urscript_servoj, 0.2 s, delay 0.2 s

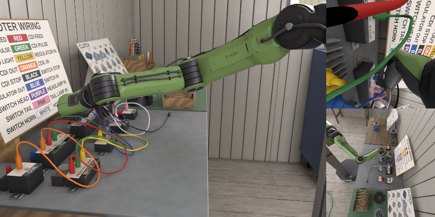R joints 3 64 85 -79 17, 384 -713 65, -48 -69 -55, 82 -58 2, 0, tips 17 35 106, 19 57 107, 7 44 71, -10 40 63. Torso joints 619. Base. Camera 794 157 358, -64 -71 -28, -74 67 0
servoj([0.0453, 1.1201, 1.4778, -1.3863, 0.2953])
rq_move(255)
set_thumb([0.017, 0.035, 0.106])
set_index([0.019, 0.057, 0.107])
set_middle([0.007, 0.044, 0.071])
set_ring([-0.010, 0.040, 0.063])
set_torso([0.619])
set_base([0.000, 0.000, 0.0000])

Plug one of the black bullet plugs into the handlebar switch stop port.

servoj([0.0298, 1.1160, 1.4644, -1.3580, 0.3043])
rq_move(254)
set_thumb([0.020, 0.053, 0.096])
set_index([0.022, 0.040, 0.097])
set_middle([0.007, 0.044, 0.066])
set_ring([-0.010, 0.041, 0.058])
set_base([0.000, 0.000, 0.0002])
